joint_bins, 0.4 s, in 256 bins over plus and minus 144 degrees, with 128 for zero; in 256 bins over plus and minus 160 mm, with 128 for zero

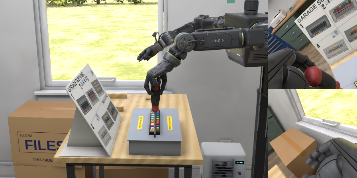R joints 54 87 -69 123 28 -58 156, 518 -400 191, 72 34 -60, 26 -94 -22, 18, tips 13 24 104, 20 54 105, 5 55 105, -8 34 56, -18 33 50. L joints 111 66 -115 77 94 -50 8, 603 453 243, 0 1 -100, -100 3 0, 21, tips 13 -23 104, 21 -59 106, 6 -53 105, -8 -36 47, -18 -35 43. Torso joints 751. Base. Camera 861 1698 619, -14 -95 -27, -99 15 -1

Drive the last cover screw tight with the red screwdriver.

128 128 128 128 128 128 128 57 128 128 128 128 128 128 128 128 128 128 128 128 128 128 128 128 128 128 128 129 128 127 19 128 128 128 128 128 128 128 128 128 128 128 128 128 128 128 128 128 128 128
